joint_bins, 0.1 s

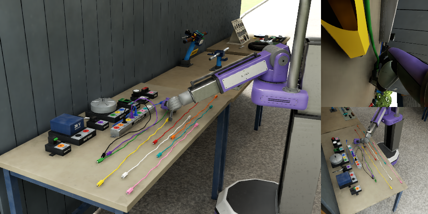R joints -26 66 131 -67 -80 49, 619 65 2, -21 -78 -59, 95 -31 7, 0, tips 16 36 103, 19 60 104, 7 32 77, -8 29 70, -16 30 60. Torso joints 693. Base. Camera 110 1986 805, 27 -89 -37, -96 -29 1

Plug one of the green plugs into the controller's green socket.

128 130 126 128 127 126 1 128 128 128 128 128 128 128 128 127 128 128 127 128 128 128 128 128 128 128
